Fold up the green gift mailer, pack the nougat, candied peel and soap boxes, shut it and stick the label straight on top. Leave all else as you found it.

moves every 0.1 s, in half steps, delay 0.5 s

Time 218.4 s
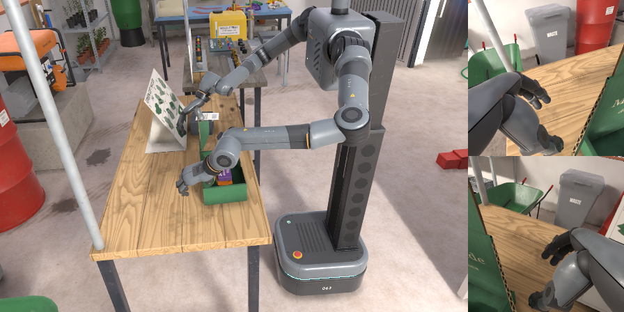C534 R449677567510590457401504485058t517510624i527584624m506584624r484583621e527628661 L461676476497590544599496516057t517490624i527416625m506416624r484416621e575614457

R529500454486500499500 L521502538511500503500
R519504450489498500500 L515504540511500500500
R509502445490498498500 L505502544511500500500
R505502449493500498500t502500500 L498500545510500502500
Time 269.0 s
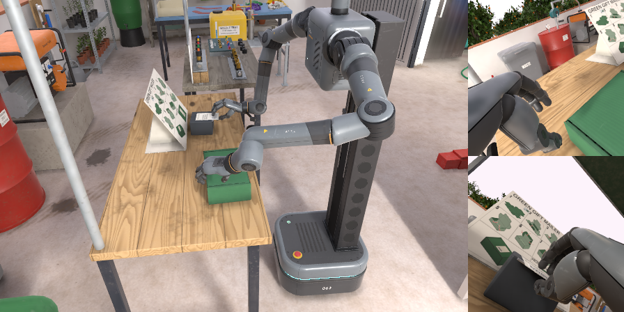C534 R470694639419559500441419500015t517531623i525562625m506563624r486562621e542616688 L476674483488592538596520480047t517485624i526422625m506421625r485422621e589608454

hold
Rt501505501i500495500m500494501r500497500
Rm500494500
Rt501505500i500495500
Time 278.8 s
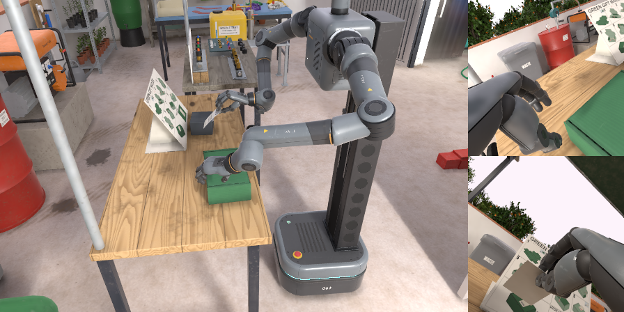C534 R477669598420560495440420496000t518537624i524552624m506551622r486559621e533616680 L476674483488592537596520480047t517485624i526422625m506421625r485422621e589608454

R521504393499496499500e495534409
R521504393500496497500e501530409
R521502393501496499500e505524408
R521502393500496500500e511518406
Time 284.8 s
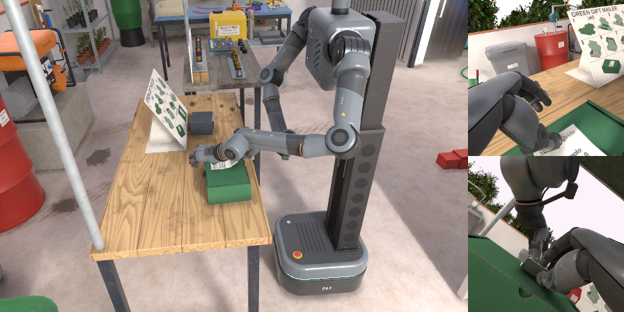C534 R494689533423562483440421487010t518540623i525565624m506568624r486568621e535642625 L464689529488585552597521488046t517485624i526422625m506421625r485422621e576636472

R503502500t501509498 Lt497503500
R511502500
R521500502t501505499
R530498503t501502500
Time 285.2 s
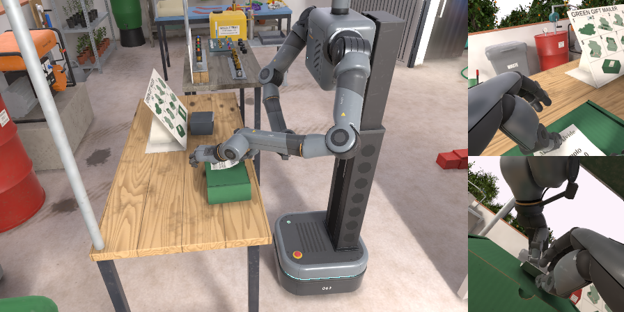C534 R494689533423562483440421487014t518537623i525566624m506568624r486568621e535642625 L464689529488585552597521488046t517485624i526422625m506421625r485422621e576636472

R538494506t500498501 Lt497500500
R546488512t499494501
R550480522t499496501 Lt497499500
R551468535t499496501
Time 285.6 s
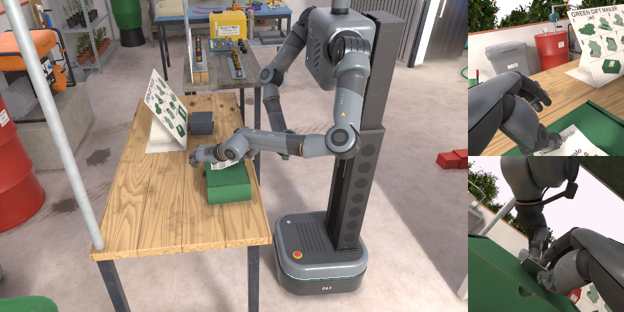C534 R495689533423562483440421487006t519544622i525566624m506568624r486568621e535642625 L464689529488585552597521488047t517486624i526422625m506421625r485422621e576636472

R540470531t499496500
R518486516t499496500
Lt498499500
Rt501502499
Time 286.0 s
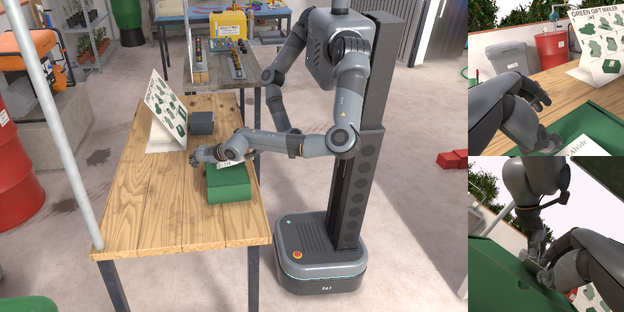C534 R503688535423562483440421487007t519543623i525566624m506568624r486568621e537644627 L464689529488585552597520488048t517486624i526422625m506421625r485422621e576636472

R499500499t501507499
Lt498498500
Rt501505499
Rt501504499
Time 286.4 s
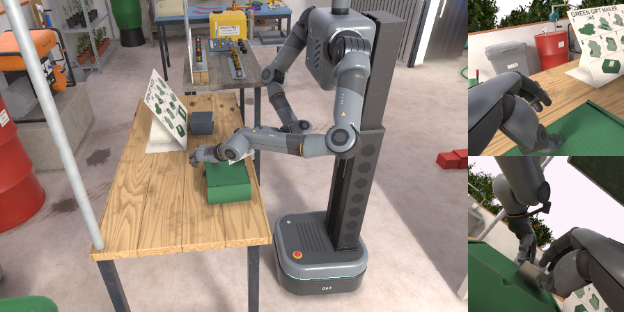C534 R511683541423562483440421487013t518538623i525566624m506568624r486568621e538644633 L464688529488585552597521488048t516486624i526422625m506421625r485422621e576636472

Rt501502500 Lt498498499
Rt500499501
Rt499494502
Rt499495501
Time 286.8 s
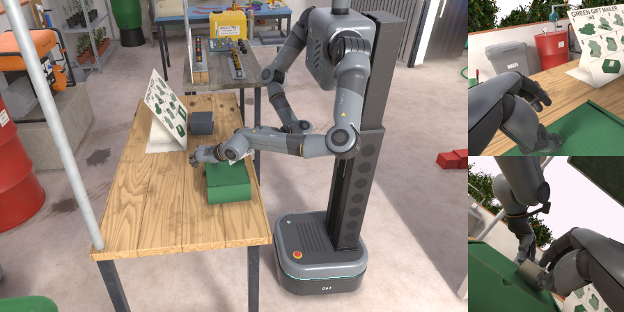C534 R511683540423562483440421487007t519543622i525566624m506568624r486568621e538644633 L464689529488585552597520488047t516486624i526422625m506421625r485422621e576636472

Rt499496501 Lt499498500
Rt499496500 Lt499497500
Rt499496500
hold
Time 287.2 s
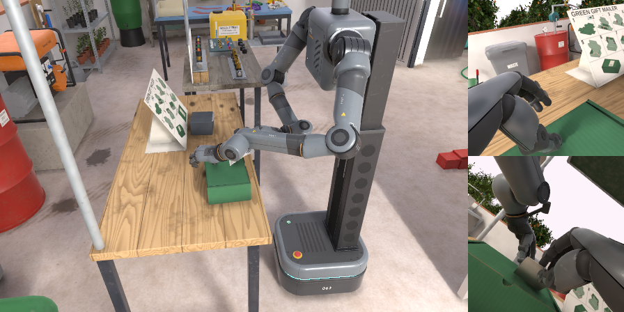C534 R511683540423562483440421487006t519544622i525566624m506568624r486568621e538644633 L464689529489585552597520488047t517486623i526422625m506421625r485422621e576636472

Rt500502499
Rt501507499
Rt502508498 L499500499t498501501i500497500m500497500r500497500
Rt502507498 L497480494499502501500t498508501i501491500m500491500r499491500
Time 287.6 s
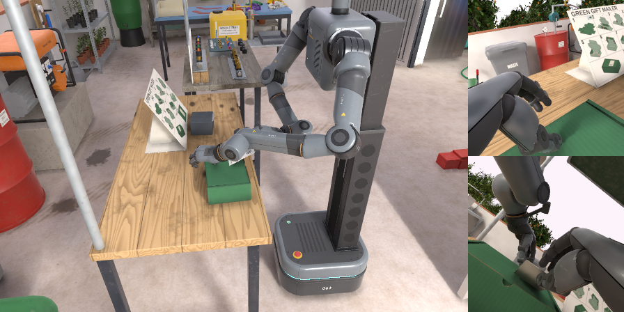C534 R511683540423562483440421487012t518539623i525566624m506568624r486568621e538644633 L464689529488585552597520488047t517485623i526422625m506421625r485422621e576636472

R496502498t501506499 L496464487496508501500t499517500i501486500m500486500r499486500
R485502492t500502500 L505466479490516504500t501519500i502484500m500484500r499484499
R474504486t499497501 L518482472487524507500t502518498i502484499m500483499r499487499
R471506483500498500500t499493502 L525496468484530506500t501513498i501488499m500486500r499489500
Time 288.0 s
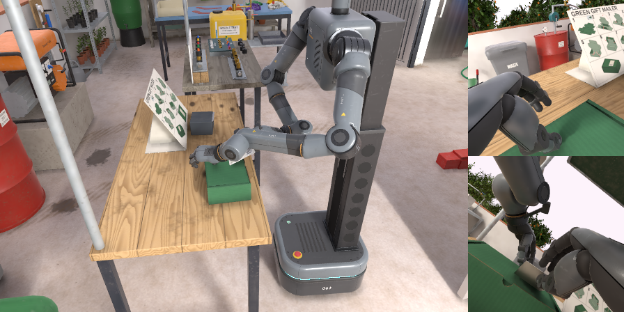C534 R511683540423562483440421487011t518540623i525566624m506568624r486568621e538644633 L464689529488585552597520488046t517485623i526422625m506421625r485422621e576636472

R469508485 L527502467484534506500i501492498
R471508486t499494501 L528502469483534505500r499494500
R472510488t499495501 L528502469483534505500
R474510489t499497500 L528502469481534506500
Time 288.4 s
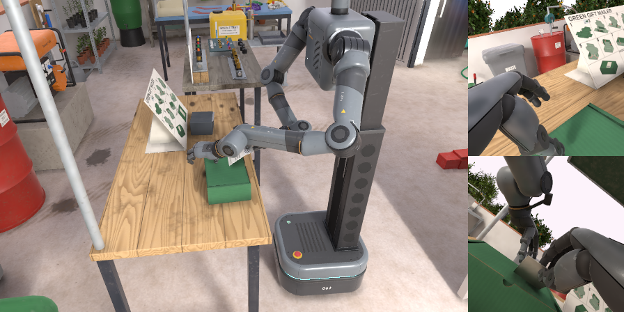C534 R509683540423562483440421487004t520547621i525566624m506568624r486568621e537644633 L464684526490587549596521482076t516500624i528407625m506407625r483407621e575631467

R475512491t500500499 L530504467481534506500r500499500
R478512491t501504499 L530504467483534505500
R479512492t501508498 L527504467483534505500
R482510495 L528504469483534505500
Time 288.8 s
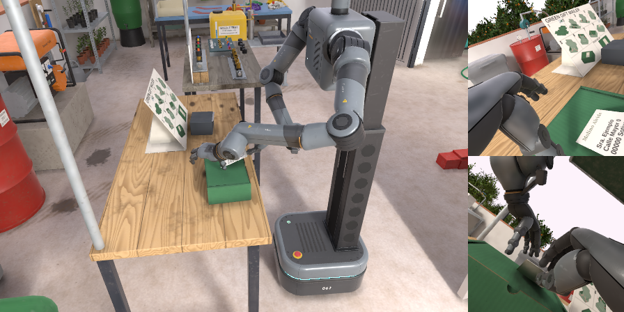C534 R503685536423562483440421487011t518540623i525566624m506568624r486568621e536643630 L470684519496592540588522457096t516513622i529395623m506393625r482395621e573619460

R485508498t501506499 L528504469483534508500
R492504500t501503500 L530504467481534506500
R499502499t500499501 L531504469483534505500
Rt499494502 L528502469483532505500
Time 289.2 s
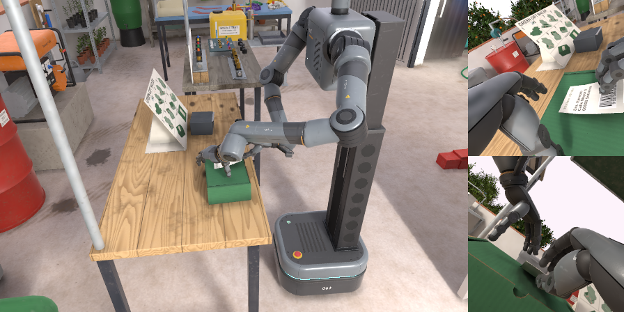C534 R497687534423562483440421487012t518539623i525566624m506568624r486568621e536643628 L477684511500596527573518434096t516513622i529394623m506393625r482393621e574615458

Rt499493502 L525504471484530506500
Rt499495501 L515502484490518504500
Rt499496501 L506500495
Rt499496500
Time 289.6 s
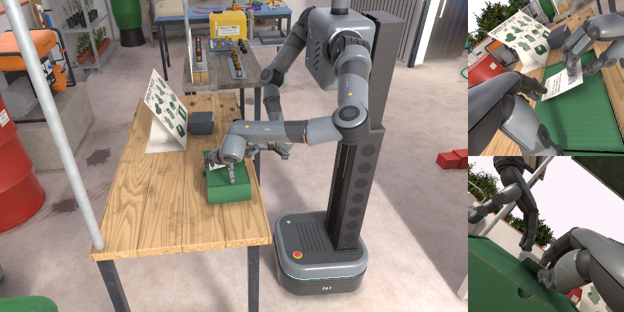C534 R494689533423562483440421487004t519546621i525566624m506568624r486568621e536643626 L483685504501599514553511416096t516513622i529394623m506393625r482393621e575612457

hold
hold
Rt501503499 Lt501500500i500502501
Rt501508498 Lt518495502i501495498m500497499
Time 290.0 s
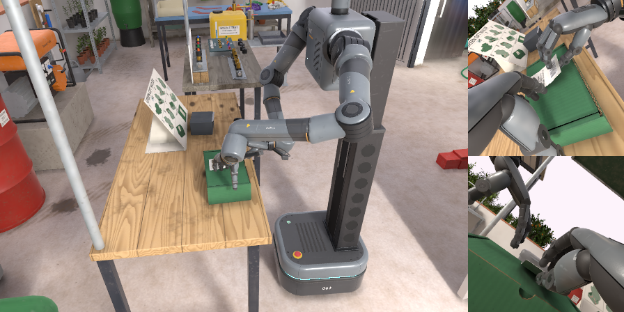C534 R494689533423562483440421487010t518540623i525566624m506568624r486568621e536643626 L488686498498600504534504406096t516513622i529394623m506393625r482393621e576610455

Rt502508498 Lt547463498i502484492m500485497r499493497
Rt502508498 Lt558432482i503470480m500474492r498480491
Rt501506499 Lt537412462i503472478m500466484r497475486
Rt501502500 Lt497420456i502483485m500474484r497474482
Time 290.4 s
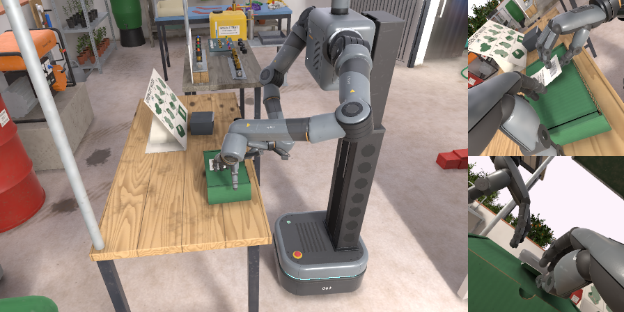C534 R494689533423562483440421487014t518537623i525566624m506568624r486568621e536643626 L488686498499600503534503406096t516513622i529394623m506393625r482393621e576610455

Rt500497501 Li501493493m500487490
Rt499494502 Li501496496m500491491r499491491
Rt499494501 Lt491494497r500496495
Rt500495501 Lt493496498r500498497
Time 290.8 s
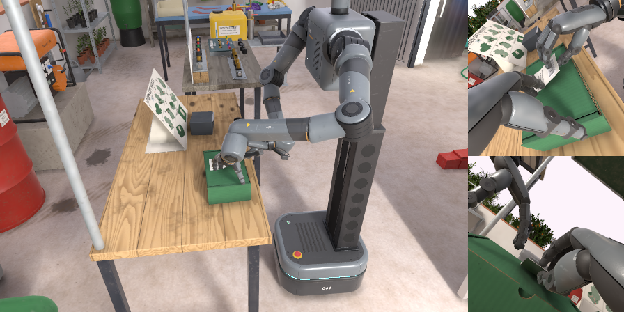C534 R494689533423562483440421487005t519546621i525566624m506568624r486568621e536643626 L488686498499600503534503406076t575464613i532371610m506372620r481379615e576610455

Rt500496501 Lm500499499
Rt500497500
Rt500499500 Lt499499500
Rt500501499
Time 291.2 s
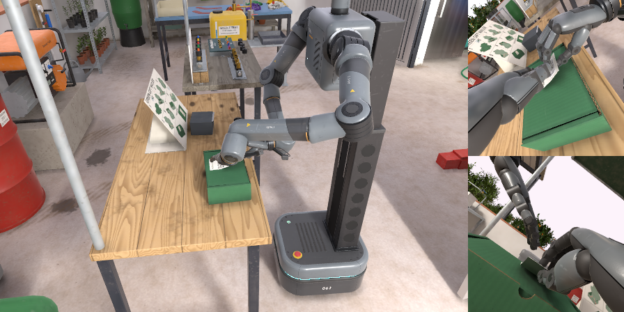C534 R494689533423562483440421487007t518544622i525566624m506568624r486568621e536643626 L488686498499600503535503406029t565401576i533359599m506351605r478358600e576610455

Rt501505499
Rt501507498
Rt501507499 Lt501500500
Rt501505499
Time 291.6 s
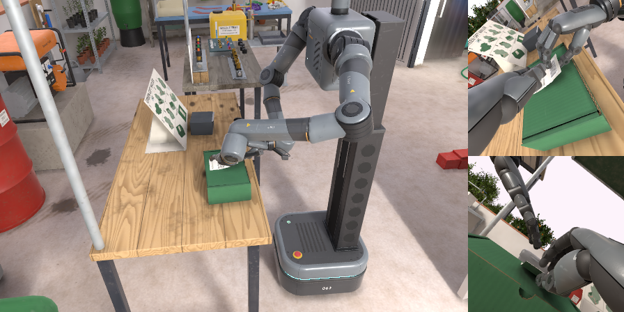C534 R494689533423562483440421487012t518538623i525566624m506568624r486568621e536643626 L488686498499600503535503406028t558397574i533358597m506347601r478356597e576610455

Rt501502500 Lt499500500
Rt500497501 Lt497499500
Rt499494502
Rt499494501 Lt499499500
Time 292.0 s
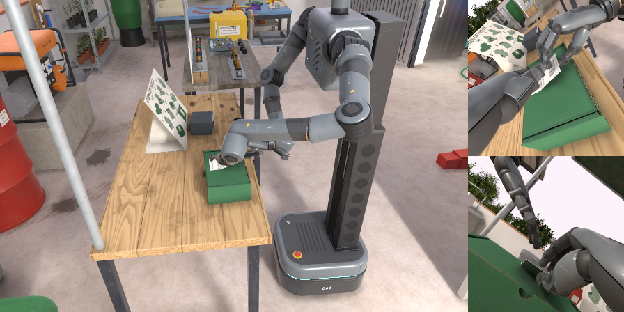C534 R494689533423562483440421487008t519542622i525566624m506568624r486568621e536643626 L488686498499600503535503406028t558397574i533358597m506347601r478356597e576610455

hold
Rt500496501
Rt500497500
Rt500499500
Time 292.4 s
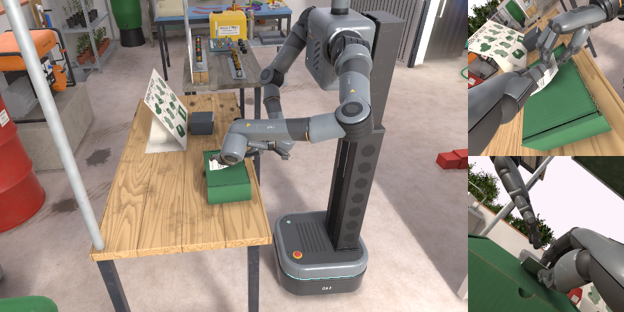C534 R494689533423562483440421487005t519546622i525566624m506568624r486568621e536643626 L488686498499600503534503406029t559397574i533358597m506347601r478356597e576610455

Rt500502499
Rt501505499 Lt498499500
Rt501508498 L494510505500508500500
R504498502 L485528514503518500500
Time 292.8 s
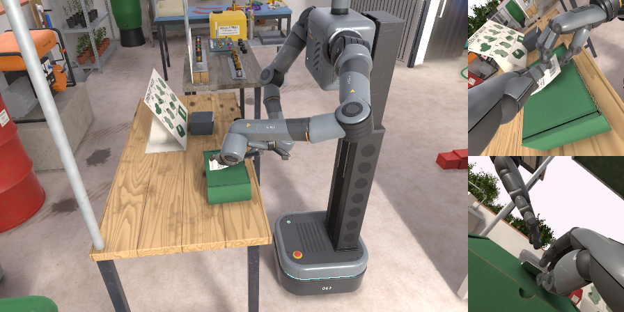C534 R494689533423562483440421487011t518540623i525566624m506568624r486568621e536643626 L488686498499600503535503406028t559397574i533358597m506347601r478356597e576610455

R506500500500498500500t501505499 L478538520504524502500t501500500
R506500500t500501500 L481540520504520502500
R506498500500498500500t500496501 L488534517503514500500
Rt499492502 L498528510t499500500
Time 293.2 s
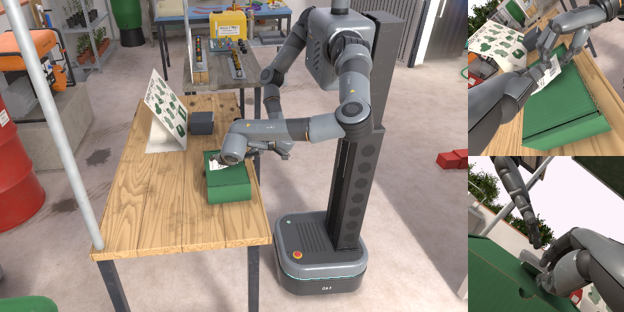C534 R494689533423562483440421487010t519540623i525566624m506568624r486568621e536643626 L488686498499600503535503406028t559397574i533358597m506347601r478356597e576610455

Rt499492502 L498522504
Rt498492502 L501518501t498499500
R501500501t499496501 L500512500t497499500
Rt500500499
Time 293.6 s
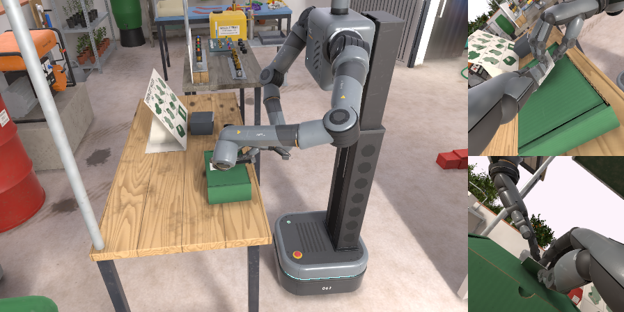C534 R495689533423562482440421486004t519546621i525566624m506568624r486568621e536643627 L484693502499600506520506402028t560397574i533358597m506347601r478356597e568617460

Rt501504499
Rt501508498
Rt501509498 Li500500499m500502502
Rt502509498
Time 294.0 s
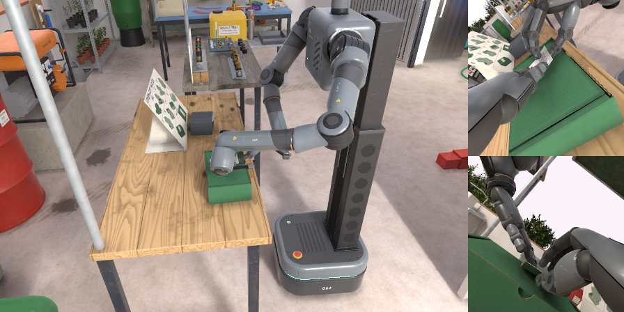C534 R495689533423562482440421486013t518537624i525566624m506568624r486568621e536643627 L484698503499600507518507402029t560398574i533357597m506347601r478356597e566620463

Rt502506498
R503498500t501501499 Li500501501m500502503
Rt500496501
Rt499495501 Li500500501
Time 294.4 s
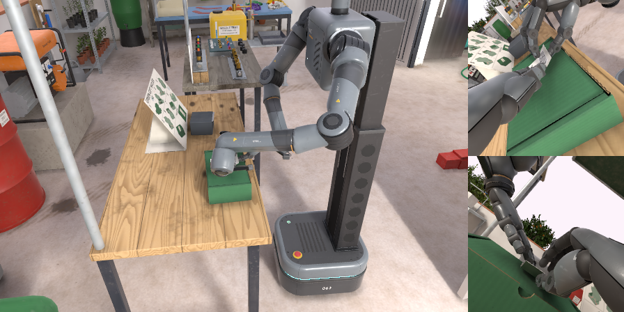C534 R495689533423562482440421486011t518540623i525566624m506568624r486568621e536643627 L484699503499600507518507402029t558397574i533357596m506346600r478356597e566621463

Rt499494501 L500502500499500501500
Rt499494501 Li500501502
Li500501501m500503502
Rt499500500 L501504501499500499500
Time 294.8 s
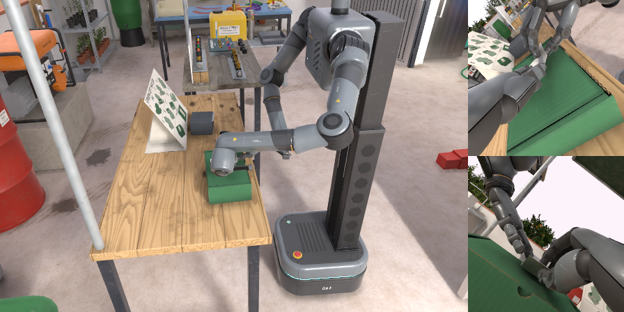C534 R495689533423562482440421486004t519546621i525566624m506568624r486568621e536643627 L484699503499600507518507402029t558397574i533356595m506346600r478356597e566621463

Rt501504500 L501508501
Rt501505499 L500510500i500501501m500503503
Rt501503500i500501500 L500510500
Rt499500500 L500510500m500503504
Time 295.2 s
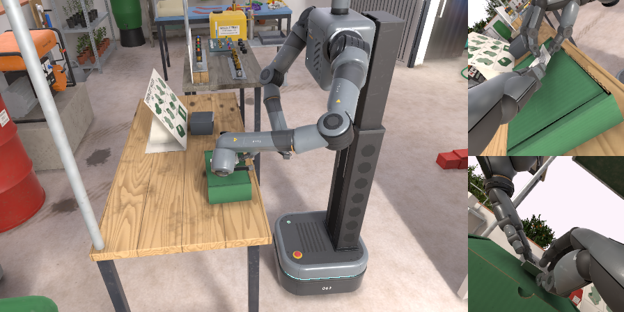C534 R495689533423562482440421486012t518539623i525566624m506568624r486568621e536643627 L484699503498600507517508402029t558397574i533356595m506346601r478356597e566621463

Rt500499500
Rt500499500 Lr500500501
hold
Lm500504505r500501502
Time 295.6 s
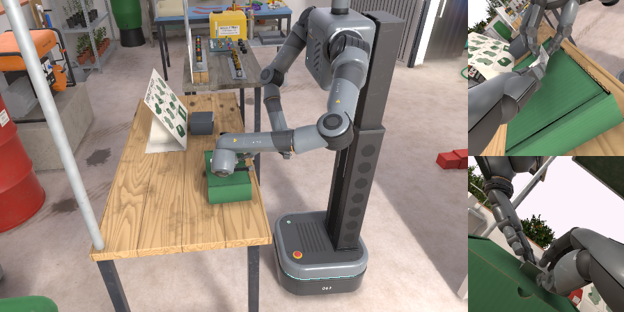C534 R496689533423562482440421486010t519541623i525566624m506568624r486568621e536643627 L484700503498600508517508402029t558397574i533357596m506346599r478356596e566622464

L500508503
L500510503m500504506r500500501
Lm500505506
Li500502502m500506507r500501502
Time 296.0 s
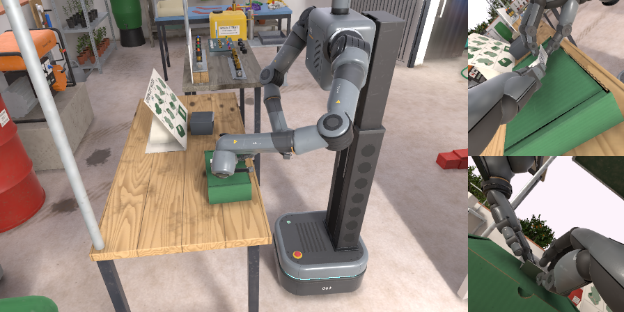C534 R496689533423562482440421486011t518540623i525567624m506568624r486568621e536643627 L484700503498600509517509402029t558397574i533357596m506345599r478355596e566622464

R501500501 Lr500501500
R504500502 Lr500501501
R507500502 Lm500506507r500500499
R510500502 Lr500501501
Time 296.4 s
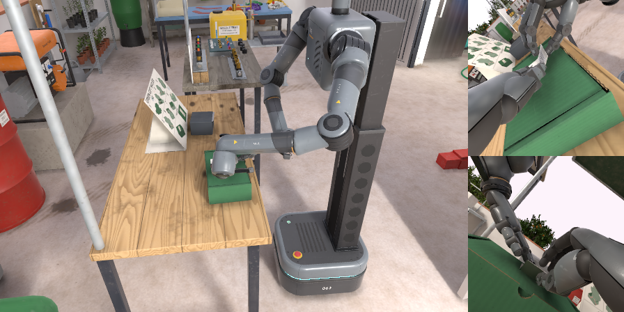C534 R496689533423562482440421486011t518540623i525567624m506568624r486568621e536643627 L484700503498600509517510402030t558397574i533357596m506345599r478355596e566622464

R508500503
R507500502 Lm500507508
hold
Lm500508508
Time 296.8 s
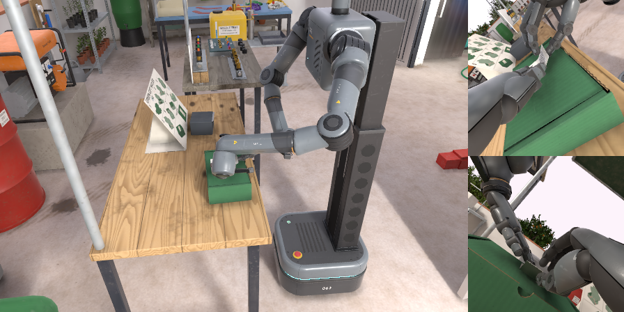C534 R497689533423562482440421486011t518540623i525567624m506568624r486568621e537643627 L484700503498599510517510402029t558397574i533357596m506345600r478355596e566622464

Lr500501501
Lm500507507
Lm500507508r500501501
Lm500508508
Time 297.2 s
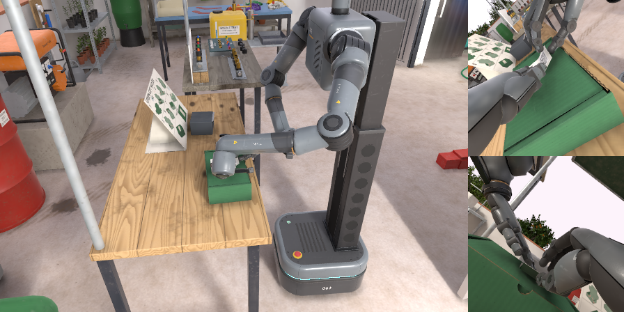C534 R499689534423562482440421486011t518540623i525567624m506568624r486568621e537644628 L484700503498599510517510402029t558397574i533358596m506346600r478356597e566622464

R497500500
hold
R497502500 Lm500508509r500501501
R497502500e494496497 Lm500509509
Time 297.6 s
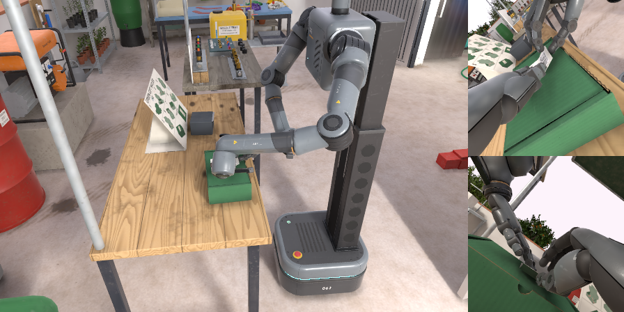C534 R499688534423562482440421486011t518540623i525567624m506568624r486568621e537644628 L483700503498599510517510402028t558397574i533358597m506346600r478356597e566622464

Lm500509510
Lr500501501
R506498500t498485501i500501501m500501501 Li500500501
R518494502t498479501i501507501m500506501r499506500 Lr500501502
R528490510t499477500i501512500m500512500r499512500
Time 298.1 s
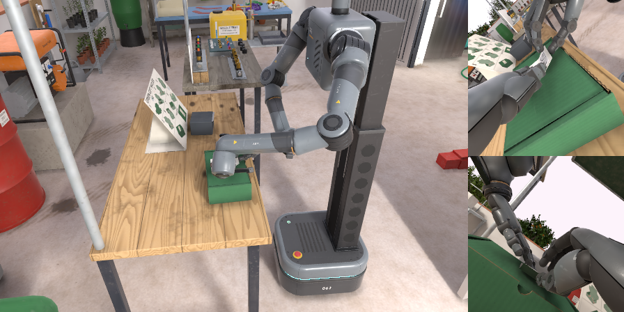C534 R498688534423562482440421486011t518540623i525567624m506568624r486568621e537644628 L483700504498599510517510402028t558397574i533358597m506347600r478356597e566622464

R532482520t500480500i501515500m500515500r499516500 Li500503503r500500501
R533472535500500497500t499475500i502517500m500517500r499515500 Li500503504
R523464555502502496500t499475499i502517500m500517500r499516500 Li500502502r500502502
R510458570502504490500t500484500i502517500m500517500r499514500e480480570 Li500501501r500504504
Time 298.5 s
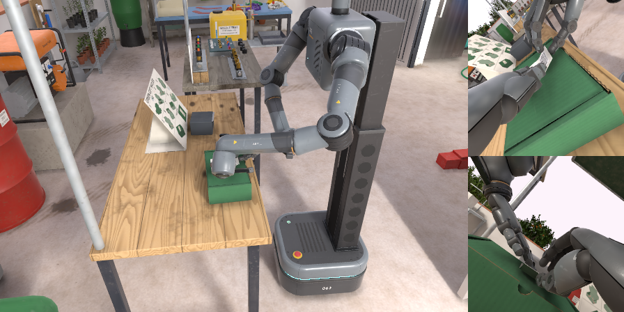C534 R499688534423562482440421486014t518537623i525568624m506568625r486568621e537643627 L483700504497599510517511402028t558397574i533358597m506347601r478357597e566622464

R497456585503506483500t500486498i501515498m500517499r499517500e477470584 Lr500503502
R486456594504506480500i501509498e483464597 L500506497i500500499r500500499
R480456600504508478500e492460600 L500496497i500499498r500499498
R479454601505508476500e497452600 L503486497r500499499
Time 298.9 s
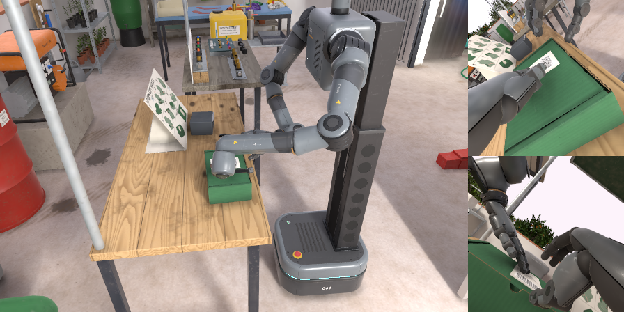C534 R506684538424562482439422486059t517509624i527585625m506585625r484585621e537644632 L484700504497599510517511402028t558397574i533358598m506347601r478356598e566622464

R479454601505508476500e505442599 L509480498r500499499
R484464577503506483500e507450575 L520482498m500506506
R494482535 L533486497m500505504
R498496507 L544488497m500495495
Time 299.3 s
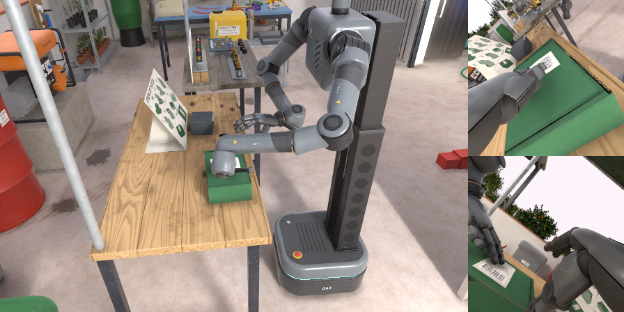C534 R506675556431571485431429486096t517489622i529603624m506606625r482605621e533638650 L483700504498599510517511402027t558397574i533359598m506347602r478358599e566622464

L548490499m500492492e536472477
L540494502m500492492
L520498501
hold
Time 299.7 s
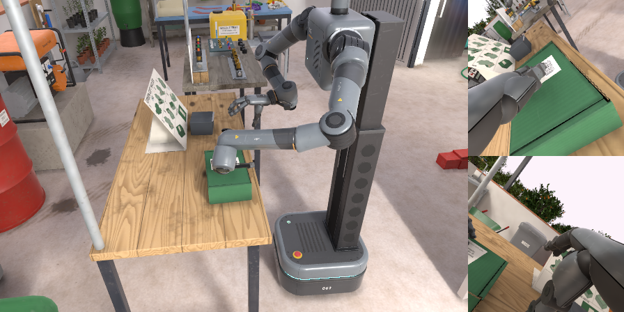C534 R502667576443582491419442488096t517487622i529605624m506607624r482607621e533627671 L485696504499600507517507402024t558397574i533357596m506355610r478356597e568619461

hold
hold
R501500499
R503500500
